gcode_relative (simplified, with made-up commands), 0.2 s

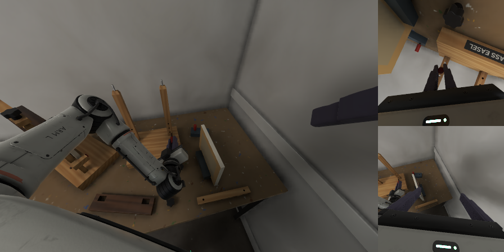R 314 -179 1242, 64 0 -77, 0 -100 0, 128. L 496 204 865, 88 33 -33, -46 73 -51, 17. Base. Head 16 45. Camera 148 22 1348, 68 19 -71, 28 -96 0

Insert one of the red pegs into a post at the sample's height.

T2 G91 G1 X13.1 Y11.3 Z-0.1 A5.4 B-1.0 C-0.2 S0.0
